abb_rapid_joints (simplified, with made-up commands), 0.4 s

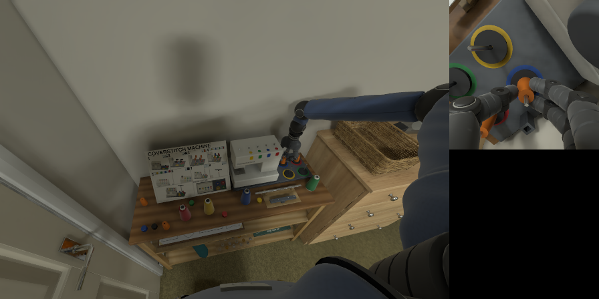R joints 88 58 -117 87 -60 0 75, 749 -552 74, 2 0 -100, 72 69 2, 15, tips 0 -20 177, 15 17 178, -15 19 178. Torso joints 823. Base. Camera 136 -27 880, 68 -15 -71, -22 -98 0
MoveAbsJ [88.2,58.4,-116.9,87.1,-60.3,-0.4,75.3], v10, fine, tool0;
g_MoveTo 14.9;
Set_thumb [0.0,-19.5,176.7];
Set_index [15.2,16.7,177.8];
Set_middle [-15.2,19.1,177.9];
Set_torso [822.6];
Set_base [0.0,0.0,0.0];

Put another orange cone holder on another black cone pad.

g_MoveTo 34.2;
Set_thumb [0.0,-29.0,176.7];
Set_index [15.2,28.0,177.9];
Set_middle [-15.2,28.0,178.0];
